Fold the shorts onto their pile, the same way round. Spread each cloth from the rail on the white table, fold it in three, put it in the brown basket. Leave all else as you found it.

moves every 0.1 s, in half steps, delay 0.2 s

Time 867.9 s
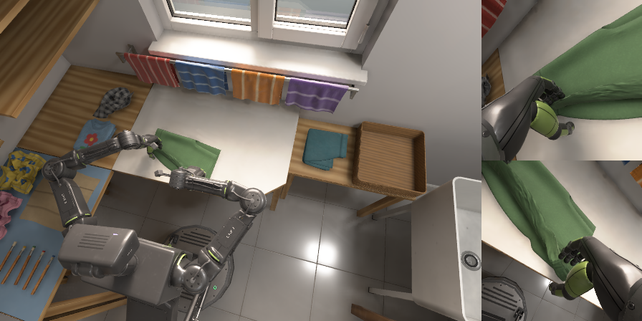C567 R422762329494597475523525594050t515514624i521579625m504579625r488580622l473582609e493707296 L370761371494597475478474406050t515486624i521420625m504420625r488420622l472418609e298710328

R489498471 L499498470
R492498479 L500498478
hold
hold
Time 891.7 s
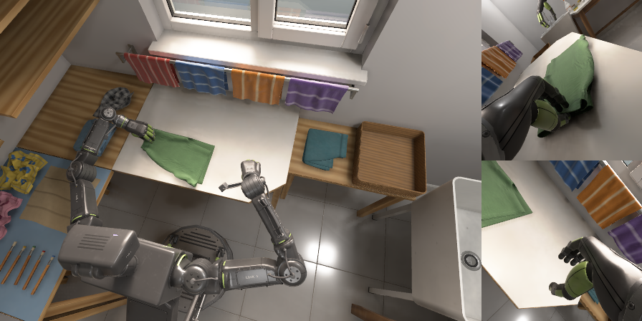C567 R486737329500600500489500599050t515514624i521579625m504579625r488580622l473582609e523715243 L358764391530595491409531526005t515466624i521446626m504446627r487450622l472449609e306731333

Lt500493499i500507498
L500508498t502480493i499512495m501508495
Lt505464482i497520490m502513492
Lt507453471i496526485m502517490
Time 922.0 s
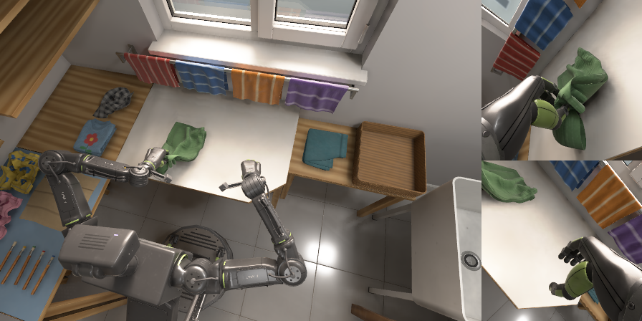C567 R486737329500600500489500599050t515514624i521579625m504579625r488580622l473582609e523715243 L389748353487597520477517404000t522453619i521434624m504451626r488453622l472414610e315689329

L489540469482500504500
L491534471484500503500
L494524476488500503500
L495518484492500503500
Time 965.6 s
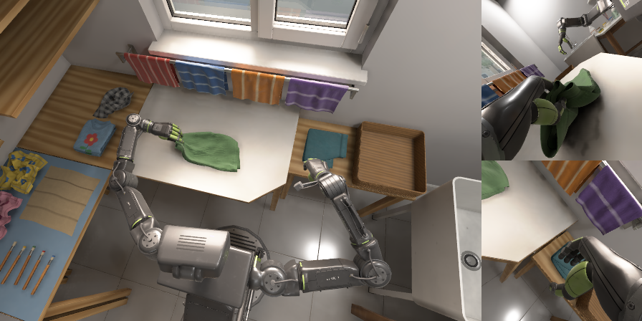C567 R550737329500600500489500599050t515514624i521579625m504579625r488580622l473582609e587715243 L400755384558581493421558522000t524439613i521427625m505461621r487448622l473447609e354732323

hold
hold
L502496498
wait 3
L504486496500500504500
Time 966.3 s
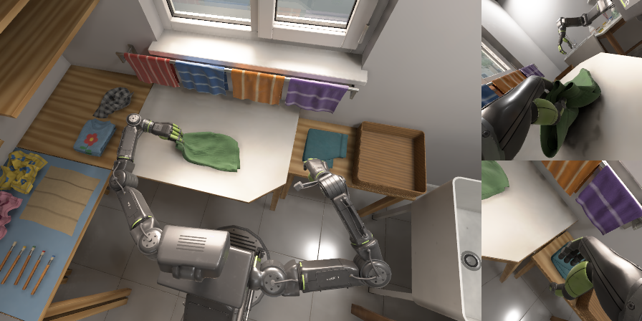C567 R550737329500600500489500599050t515514624i521579625m504579625r488580622l473582609e587715243 L400755384557582493421557522000t524439613i521427625m505461621r487448622l473447609e354732323

L508472495503500508500
L513456493505500512500
L517444490505500514500
L521434490505500516500e494458501
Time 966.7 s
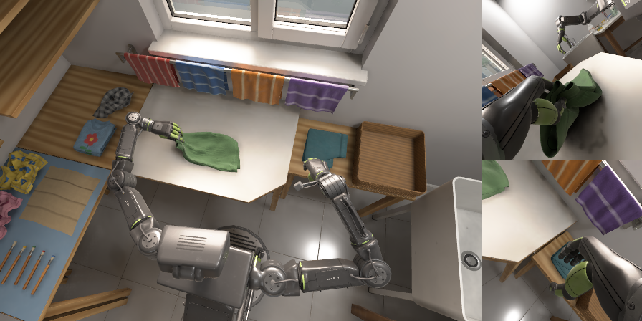C567 R550737329500600500489500599050t515514624i521579625m504579625r488580622l473582609e587715243 L402750384553585494418553523000t524439613i521427625m505461621r487448622l473447609e353729323

L523430490506500518500
L525426490506500520500
L527428490506500520500
L527428490508502519500
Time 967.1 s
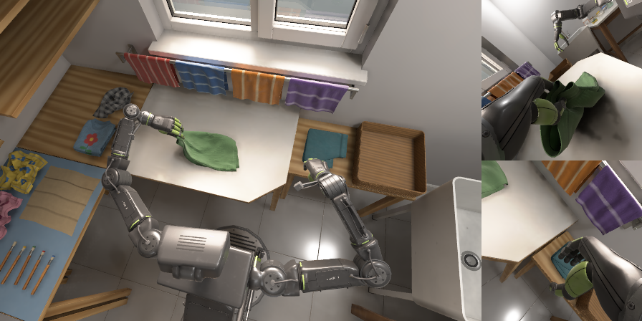C567 R550737329500600500489500599050t515514624i521579625m504579625r488580622l473582609e587715243 L406735382541591498412540525000t524439613i521427625m505461621r487448622l473447609e353720323

L527428488508502517500
L527428488508502517500
L529428487510504517500e529448509
L529430487510504517500
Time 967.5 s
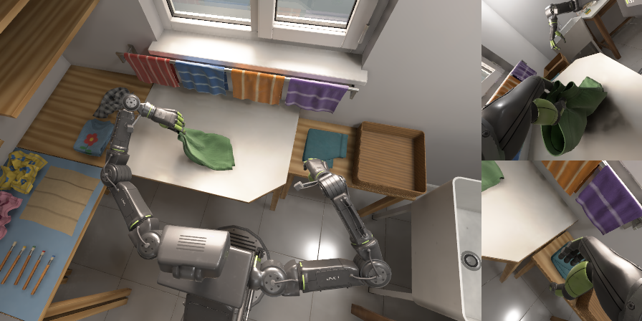C567 R550737329500600500489500599050t515514624i521579625m504579625r488580622l473582609e587715243 L412720380528596502407526528000t524439613i521427625m505461621r487448622l473447609e358711325

L527430488510502517500
L525438490507502515500
L523444490507502513500
L519454492507502509500
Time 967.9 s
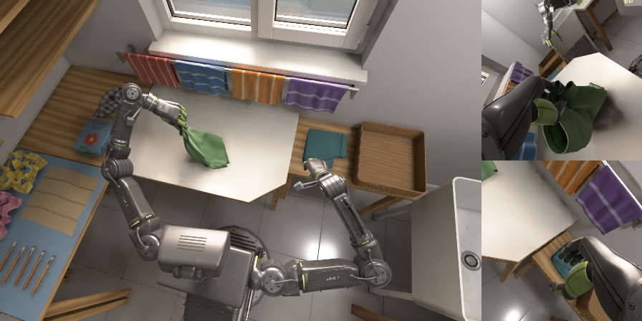C567 R550737329500600500489500599050t515514624i521579625m504579625r488580622l473582609e587715243 L418706378515598508406512531000t524439613i521427625m505461621r487448622l473447609e365700327

L513466493505502508500
L506482495
hold
hold
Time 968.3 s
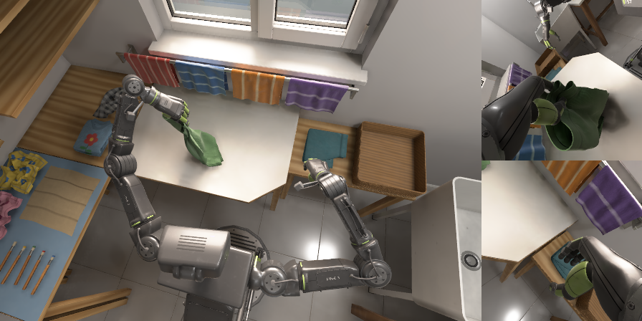C567 R550737329500600500489500599050t515514624i521579625m504579625r488580622l473582609e587715243 L421699377509599511406505533000t524439613i521427625m505461621r487448622l473447609e371695328

hold
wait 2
L498496496
R500490498e500492500 L498488496e498486496
R498474498e500478500 L500474498e498472496
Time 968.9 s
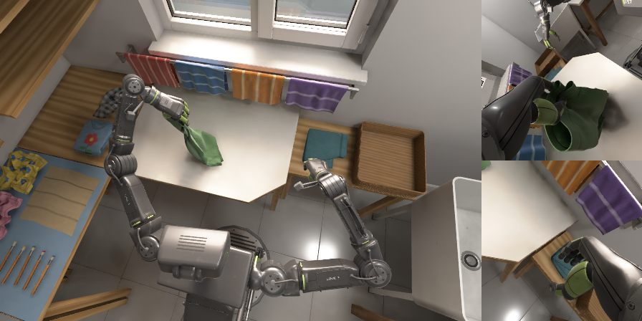C567 R550737329500600500489500599050t515514624i521579625m504579625r488580622l473582609e587715243 L421699377509599511406505533000t524439613i521427625m505461621r487448622l473447609e370695328

R498460498e500462500 L500458498e500460500
R498450498e500454502 L500450498e502454500
R500442498e498452504 L498444498e506448499
R500446498e500454502 L498446498e506452499
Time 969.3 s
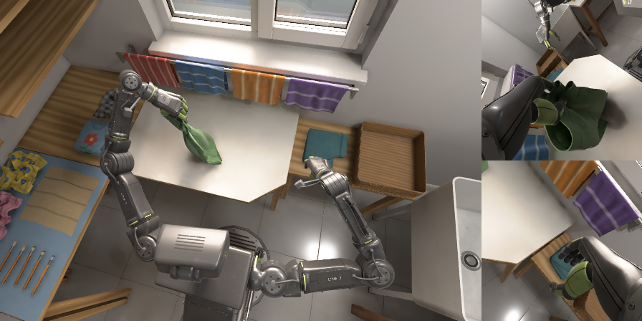C567 R550731329500600500489500599050t515514624i521579625m504579625r488580622l473582609e587711243 L421693377510599511406505533000t524439613i521427625m505461621r487448622l473447609e370689327

R500450498e500456502 L500450498e504454500
R498454498e500456500 L500454498e502456500
R498456498e500456500 L498454498e500458500
R498460498e500458498 L498458496e498460500
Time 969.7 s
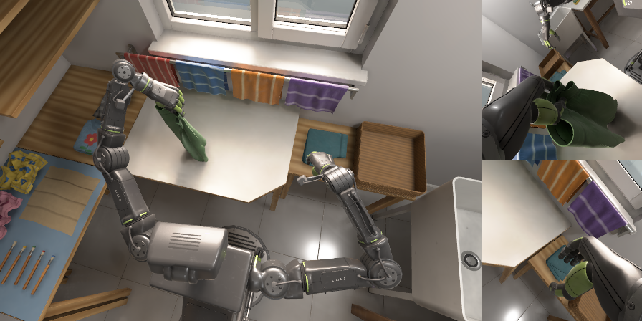C567 R550718329500600500489500599050t515514624i521579625m504579625r488580622l473582609e587698243 L421680377510599511406505532000t524439613i521427625m505461621r487448622l473447609e371676327

R500470498e500462496 L498470496e492466499
R500486498 L498486498e494484501
hold
L500498498
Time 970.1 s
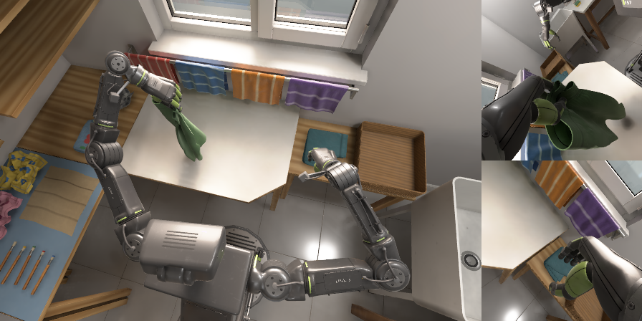C567 R550712329500600500489500599050t515514624i521579625m504579625r488580622l473582609e587690242 L421674377509599511406505533000t524439613i521427625m505461621r487448622l473447609e370669327

hold
hold
hold
hold
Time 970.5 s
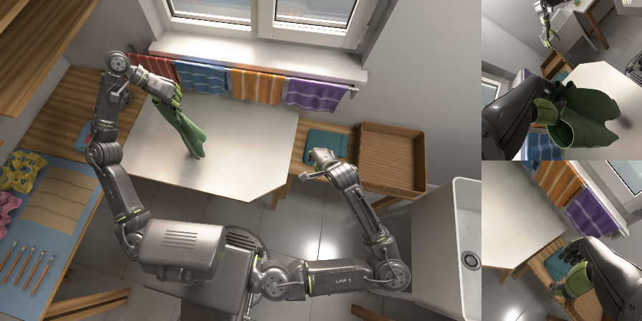C567 R550712329500600500489500599050t515514624i521579625m504579625r488580622l473582609e587690242 L421674377509599511406505533000t524439613i521427625m505461621r487448622l473447609e370670327

hold
hold
hold
hold
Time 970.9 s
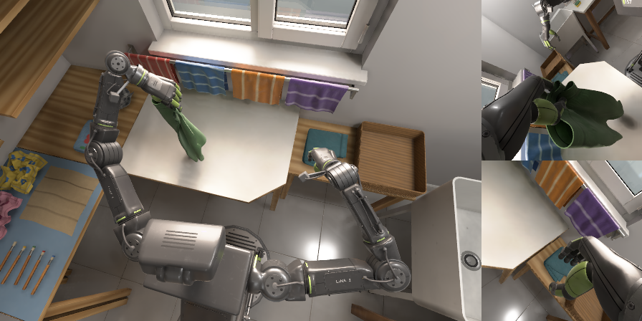C567 R550712329500600500489500599050t515514624i521579625m504579625r488580622l473582609e587690242 L421674377510599511406505533000t524439613i521427625m505461621r487448622l473447609e370669327

hold
hold
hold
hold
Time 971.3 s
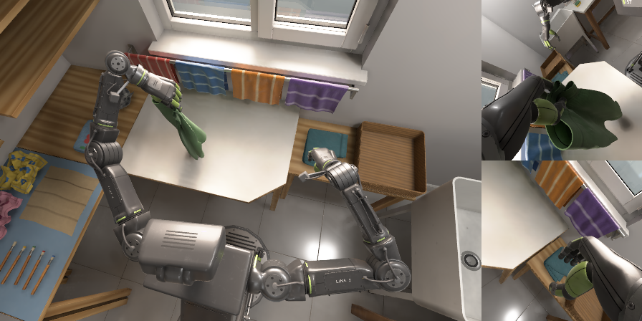C567 R550712329500600500489500599050t515514624i521579625m504579625r488580622l473582609e587690242 L421674377510599511406505533000t524439613i521427625m505461621r487448622l473447609e370669327

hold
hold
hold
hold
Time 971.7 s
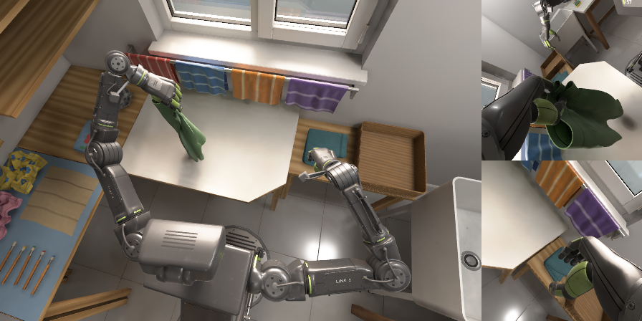C567 R550712329500600500489500599050t515514624i521579625m504579625r488580622l473582609e587690242 L421674377509599511406505533000t524439613i521427625m505461621r487448622l473447609e370669327

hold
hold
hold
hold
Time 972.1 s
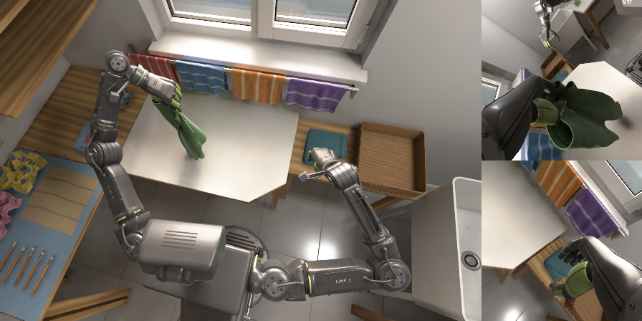C567 R550712329500600500489500599050t515514624i521579625m504579625r488580622l473582609e587690242 L421674377509599511406505533000t524439613i521427625m505461621r487448622l473447609e370669327

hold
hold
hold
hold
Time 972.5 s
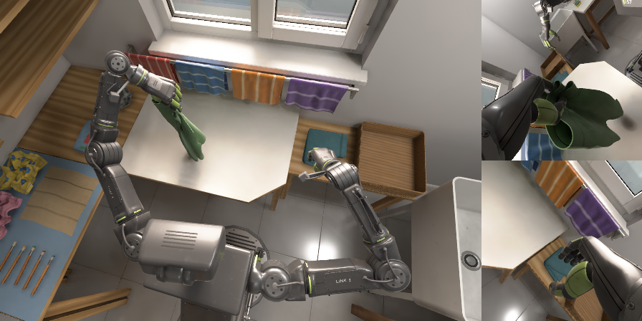C567 R550712329500600500489500599050t515514624i521579625m504579625r488580622l473582609e587690242 L421674377509599511406505533000t524439613i521427625m505461621r487448622l473447609e370669327

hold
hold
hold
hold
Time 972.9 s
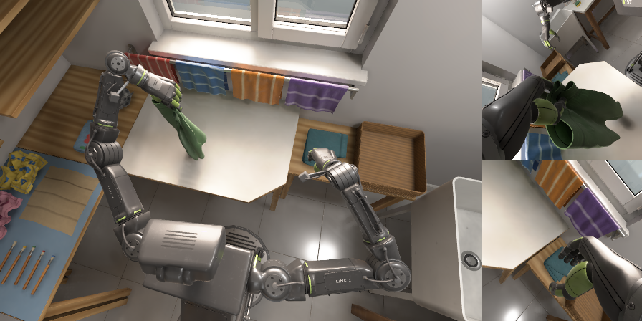C567 R550712329500600500489500599050t515514624i521579625m504579625r488580622l473582609e587690242 L421674377510599511406505533000t524439613i521427625m505461621r487448622l473447609e370669327

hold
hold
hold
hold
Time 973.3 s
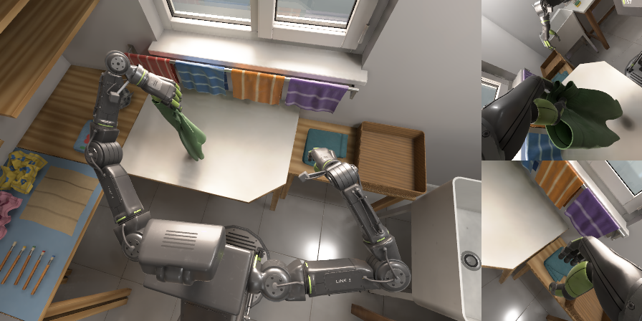C567 R550712329500600500489500599050t515514624i521579625m504579625r488580622l473582609e587690242 L421674377510599511406505533000t524439613i521427625m505461621r487448622l473447609e370669327

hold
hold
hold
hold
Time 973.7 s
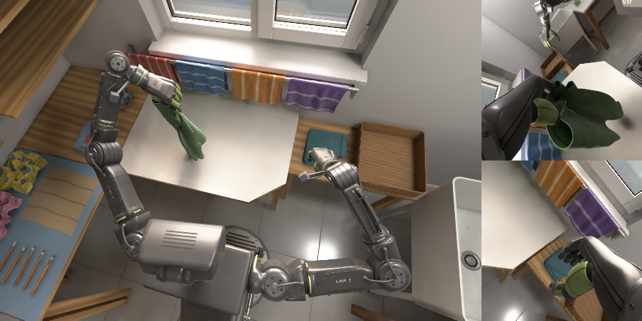C567 R550712329500600500489500599050t515514624i521579625m504579625r488580622l473582609e587690242 L421674377510599511406505533000t524439613i521427625m505461621r487448622l473447609e370669327

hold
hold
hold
L498496496502502500500
L497496494502508502500
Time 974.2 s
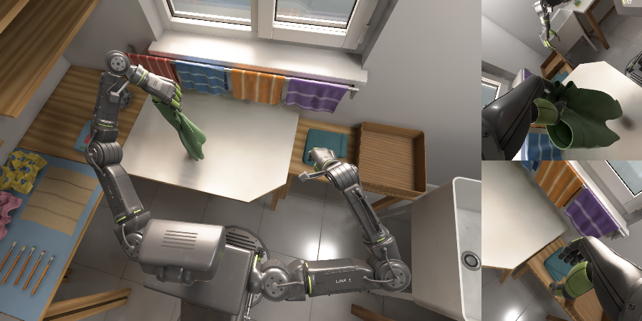C567 R550712329500600500489500599050t515514624i521579625m504579625r488580622l473582609e587690242 L421674377510599511406505533000t524439613i521427625m505461621r487448622l473447609e370669327

L499496490504512502500
L499496488504516504500
L497498488504520504500
L499496490506520503500
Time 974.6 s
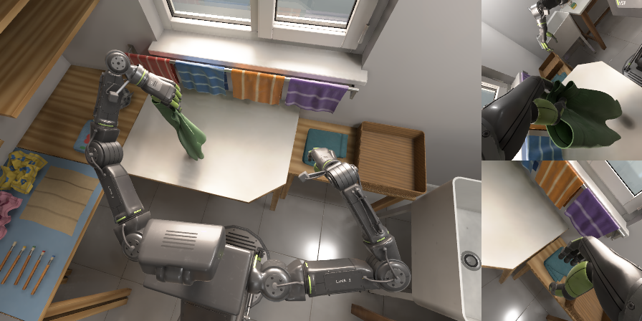C567 R550712329500600500489500599050t515514624i521579625m504579625r488580622l473582609e587690242 L421674376509599513408504539000t524439613i521427625m505461621r487448622l473447609e371669328

L501496490506522503500
L499496488506522503500
L499498490506522503500
L499498490507522505500e510486495
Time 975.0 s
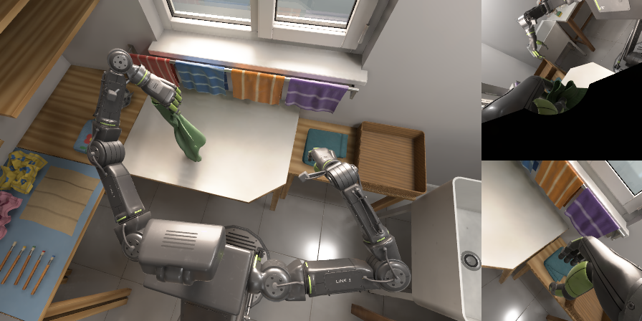C567 R550712329500600500489500599050t515514624i521579625m504579625r488580622l473582609e587690242 L421674374509598516415499553000t524439613i521427625m505461621r487448622l473447609e373668328

L501498492507522505500e509474491
L501496494506520503500e509474489
L503500494507516505500
L509506493507510507500
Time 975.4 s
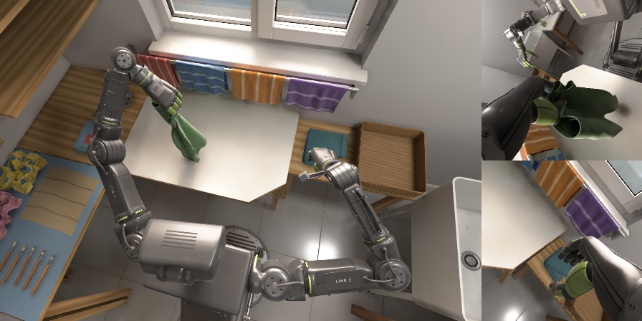C567 R550712329500600500489500599050t515514624i521579625m504579625r488580622l473582609e587690242 L421674373509598519424494565000t524439613i521427625m505461621r487448622l473447609e374666328

L522516494505504508500
L532528493505502508500
L543538490507500509500e500508504
L551546489507500509500e502508504
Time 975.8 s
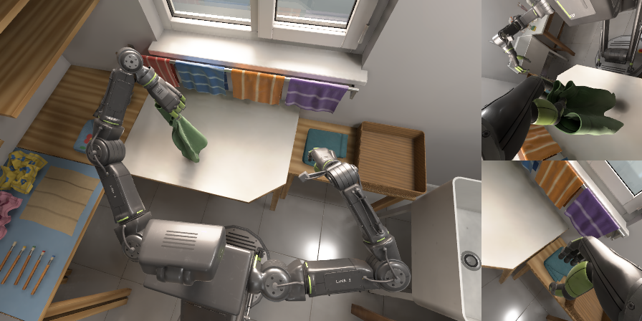C567 R550712329500600500489500599050t515514624i521579625m504579625r488580622l473582609e587690243 L424676372506597523430487570000t524439613i521427625m505461621r487448622l473447609e376664327

L555550487507500507500e507510507
L555550487507500507500e511512509
L551550489505498508500e515512511
L547546492505498506500e517510511
